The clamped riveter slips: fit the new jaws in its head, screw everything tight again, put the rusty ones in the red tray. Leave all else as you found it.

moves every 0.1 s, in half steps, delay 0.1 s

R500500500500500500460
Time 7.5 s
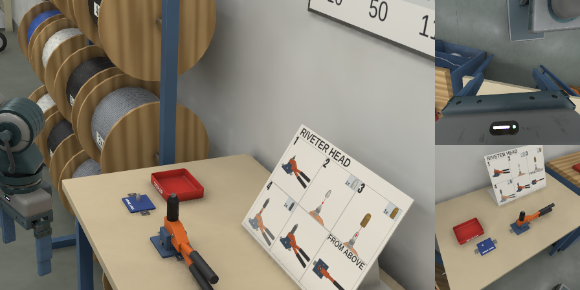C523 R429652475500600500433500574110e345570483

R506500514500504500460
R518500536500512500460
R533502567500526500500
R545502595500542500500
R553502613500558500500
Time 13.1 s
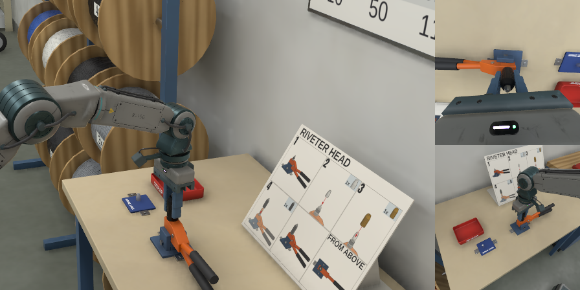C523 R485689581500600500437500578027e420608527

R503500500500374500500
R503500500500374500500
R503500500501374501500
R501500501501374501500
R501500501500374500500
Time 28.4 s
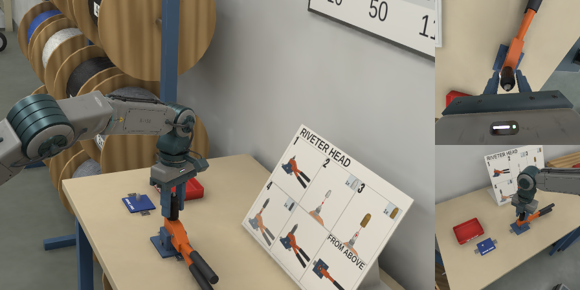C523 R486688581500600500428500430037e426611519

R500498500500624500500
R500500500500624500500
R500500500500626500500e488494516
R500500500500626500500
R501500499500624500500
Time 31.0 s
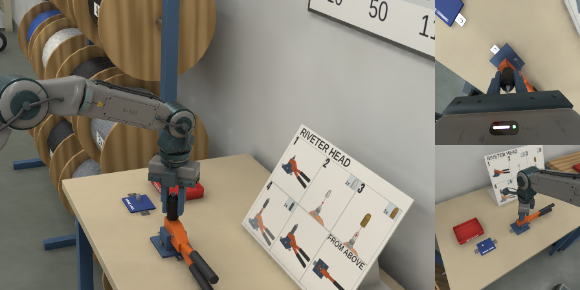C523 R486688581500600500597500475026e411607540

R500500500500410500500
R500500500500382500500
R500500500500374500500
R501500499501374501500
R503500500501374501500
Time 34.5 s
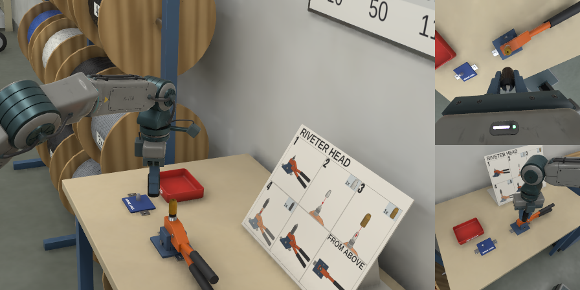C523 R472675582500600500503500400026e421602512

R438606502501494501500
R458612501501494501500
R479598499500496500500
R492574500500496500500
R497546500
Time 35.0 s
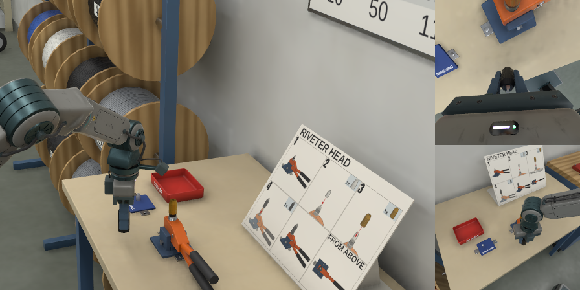C523 R457701583500600500508500400026e422603513

R500528500500498500500
R500510500
hold
hold
R500504500500500500513
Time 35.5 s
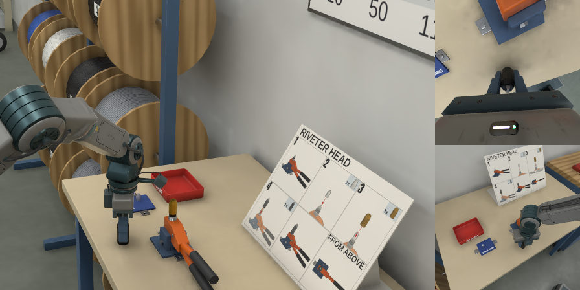C523 R456707583500600500509500400026e424606514

hold
hold
hold
R501494499500524500500
R501486499500570500500
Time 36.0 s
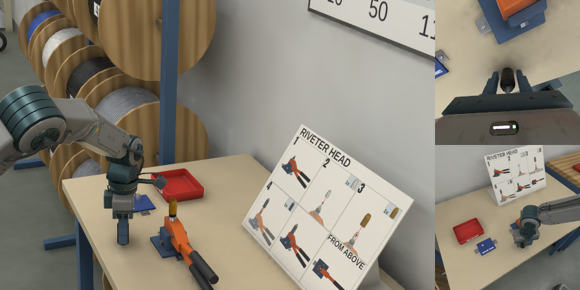C523 R456708583500600500509500400039e424606514

R500474500500604500500e472474515
R499462501500616500500e466470515
R500450500500618500500e462466514
R500440500500618500500
R503434500500618500500
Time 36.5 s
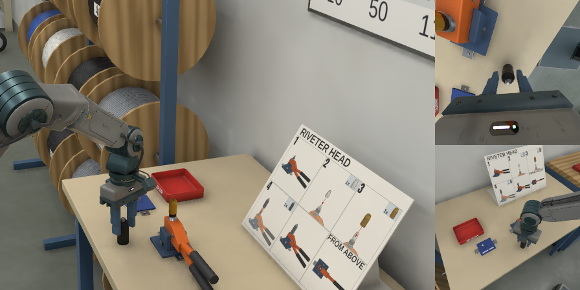C523 R457701583500600500432500427039e417599518

R508432500499618501500
R517434500499616501500
R531438499500616500500
R544448497500616500500
R554456499500618500500
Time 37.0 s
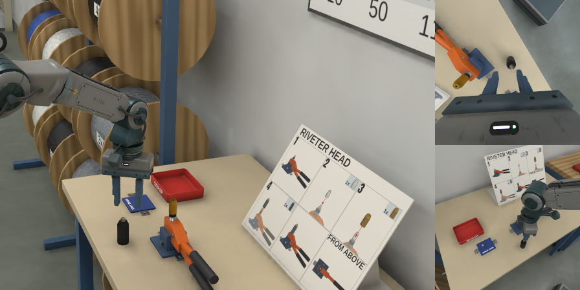C523 R460684583500600500403500523039e407592521

R559466498500618500500
R564472497500618500500
R565482495500616500500
R566492497500616500500
R561506497500618500500
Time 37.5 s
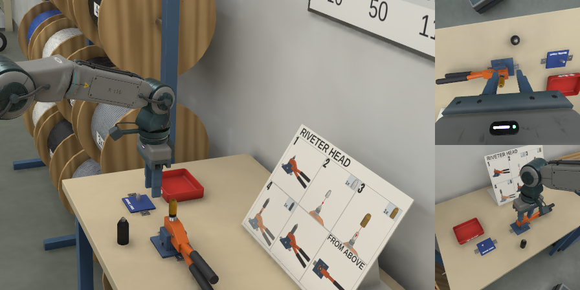C523 R475675582500600500472500596039e409597528

R547520497500618500500
R528530499500618500500
R513534501500616500500e503516520
R503534500499616499500e496510518
R500530497499618499500
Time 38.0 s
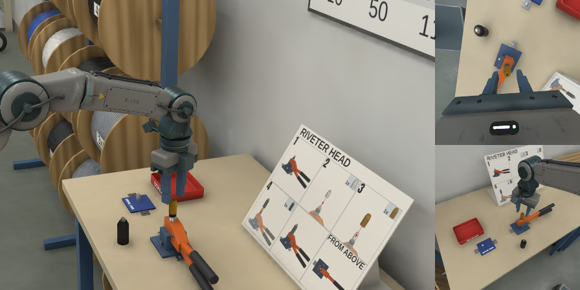C523 R486680581500600500569500572039e413605535

R500526500500618500500
R500520500501618499500
R500516500501592499500
R500508500500548500500
R500502500
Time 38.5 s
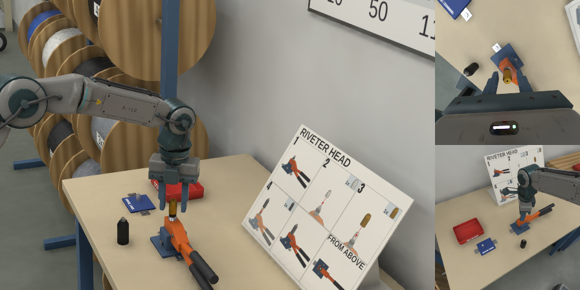C523 R486687581500600500598500481039e410607540

hold
hold
R500500500500500500461
hold
hold
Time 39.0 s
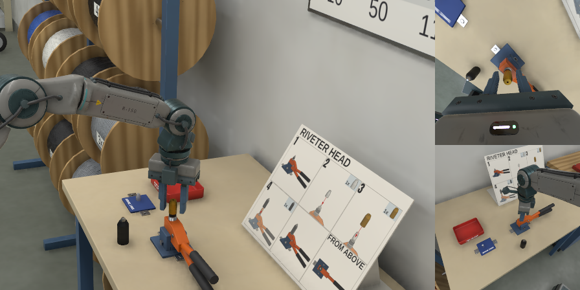C523 R486687581500600500597500475022e410607541

hold
R499498499500472500500
R499498499500426500500
R499498499500390500500
R501498499500376500500
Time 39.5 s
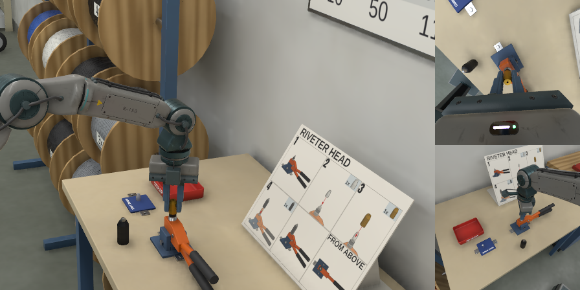C523 R486687581500600500600500508017e411607540

R501498499500374500500
R501498499500374500500
R501498499500374500500
R503498500500374500500
R503498500500376500500
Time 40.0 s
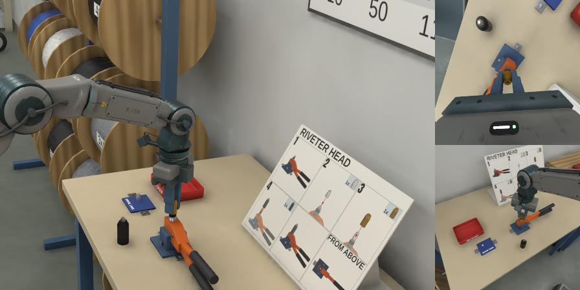C523 R485687581500600500536500593017e414606534

R503498500500376500500
R504498501500374500500
R503498503500374500500e522506474
R503498503500374500500
R503498503500376500500
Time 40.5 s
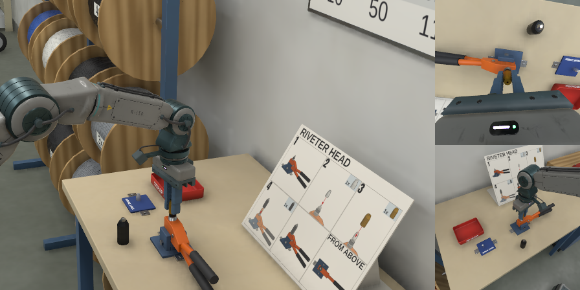C523 R485687580500600500432500573017e419606528

R503498503500376500500
R503498503500374500500
R500498503500374500500
R500498503500374500500
R500498503500374500500
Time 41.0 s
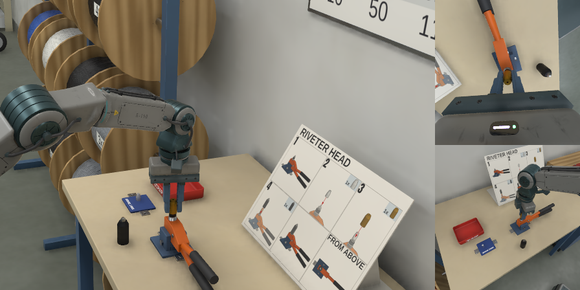C523 R486687580501600500404500471017e423608522

R500498503500374500500
R499498501499376501500
R497498503499376501500
R499498501500402500500e517514483
R497498500500448500500
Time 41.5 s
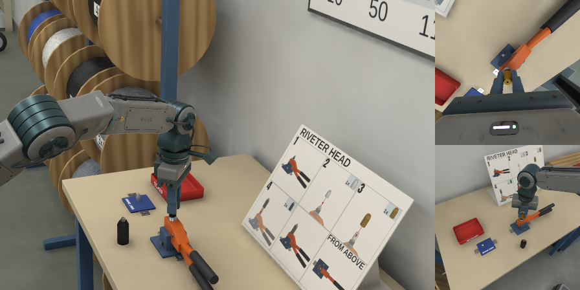C523 R486686581501600500483500401017e427611518

hold
hold
hold
R497498500499500501511
hold
hold
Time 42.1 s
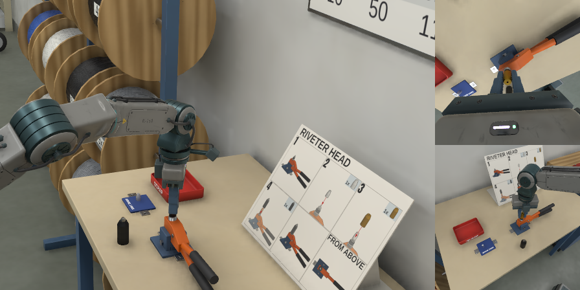C523 R486686581500600500497500400019e429613516

R499502499500502500500
R500502500500528500500
R500500500500574500500
R499498501500610500500
R500500500500624500500
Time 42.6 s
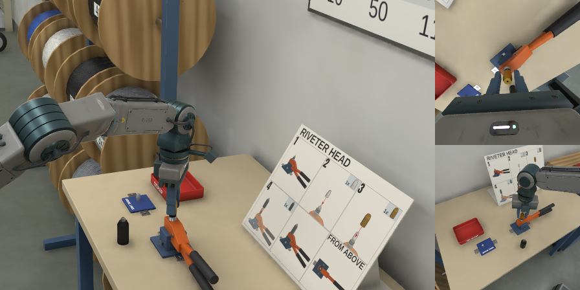C523 R486686581500600500474500403028e428612518

R500500500500626500500
R500500500500626500500
R500498500499626499500
R500500500499624499500
R500500500500624500500
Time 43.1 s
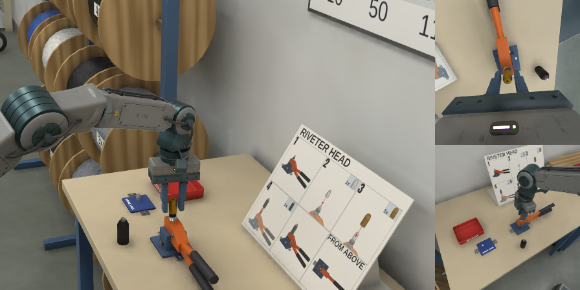C523 R485686581500600500402500481028e423609523

R500500500500626500500
R500500500500626500500e488496516
R500500500500624500500
R500500497500624500500
R500498500500626500500
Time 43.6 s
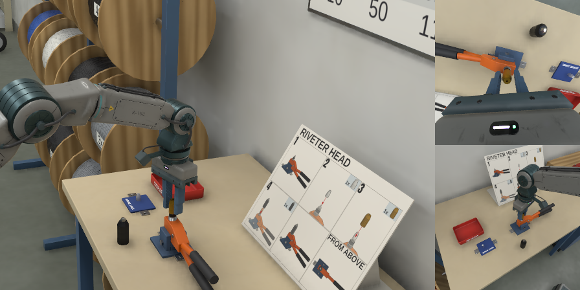C523 R486687581500600500440500580028e419607528

R499500501500626500500
R500500500499624499500
R500500500500624500500
R500498500500624500500
R500500500500626500500
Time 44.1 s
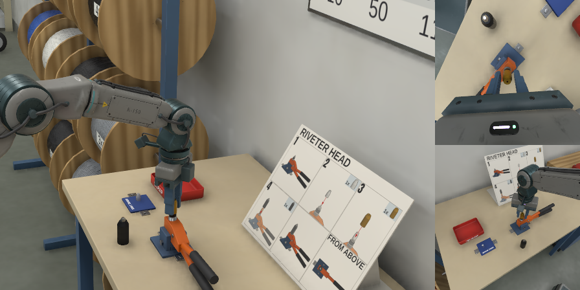C523 R485687581500600500546500589028e415606534

R500500500500626500500
R500500500500626500500
R500500500500624500500
R500500500499598499500
R500500500499550499500
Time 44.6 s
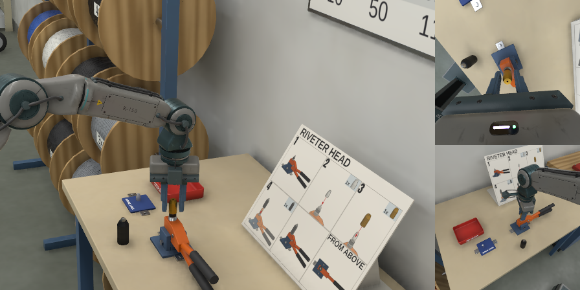C523 R486686581500600500600500498028e411607540

hold
hold
hold
R500500500500500500472
hold
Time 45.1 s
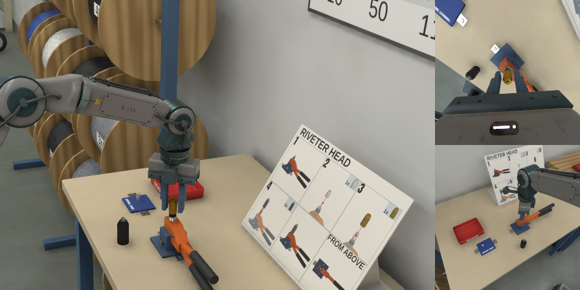C523 R486687581500600500597500476028e410607541

hold
hold
R500500500500474500500
R500500500500426500500
R500500500500390500500e518494473
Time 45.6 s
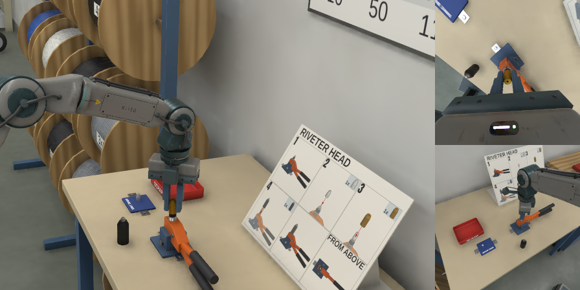C523 R486686581500600500599500488017e410607541

R500500500500376500500
R500500500501374501500
R501500499500376500500
R501500499500376500500
R501500499500374500500
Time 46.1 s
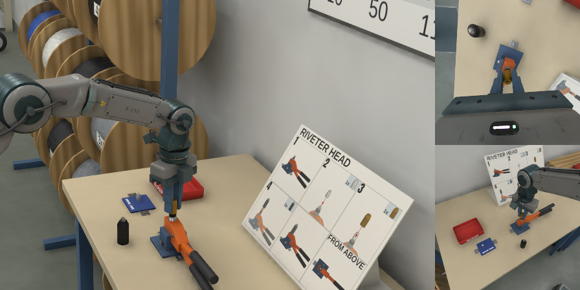C523 R485686581500600500556500583017e414606534

R501500499500374500500
R500500500500376500500
R500500500500376500500
R501500501500374500500
R501500501500374500500
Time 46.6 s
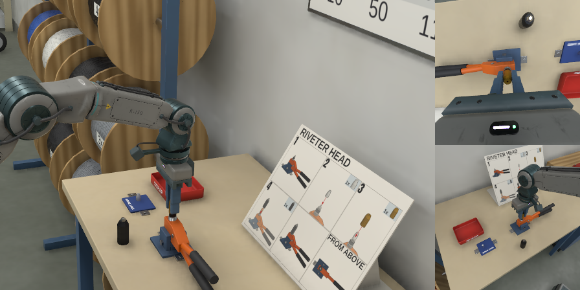C523 R485686581500600500450500586017e418606529

R501500501500374500500
R500500500500376500500
R500500500500376500500
R500500500500374500500
R500500500500374500500e522514477
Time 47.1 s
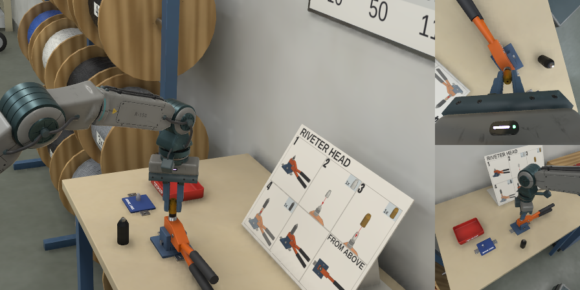C523 R486686581500600500400500493017e422608523

R500500500500374500500
R500500500500376500500
R500500500500376500500
R499500499500374500500
R499500499500400500500
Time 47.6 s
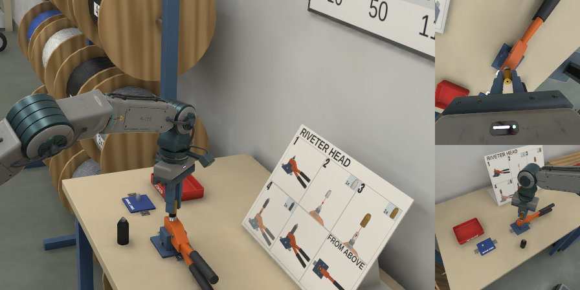C523 R486686581500600500463500407017e427611518

R499500499500450500500
R499500499500486500500
hold
hold
R499500499500502500511
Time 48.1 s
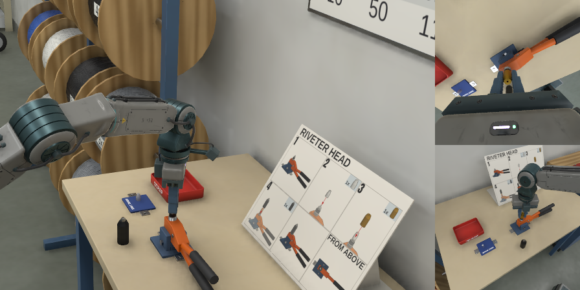C523 R486686581500600500497500400017e428612516

hold
hold
hold
R500500500500526500500
R500500500500574500500
R499500501500610500500
